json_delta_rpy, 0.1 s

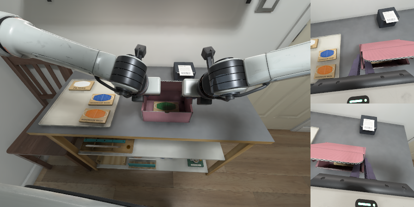R 518 -77 141, 59 7 -80, 11 -99 -1, 14. L 498 114 142, 59 7 -80, 13 -99 1, 14. Base. Camera 147 12 501, 65 10 -76, 16 -99 0

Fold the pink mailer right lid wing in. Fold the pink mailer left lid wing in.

{}
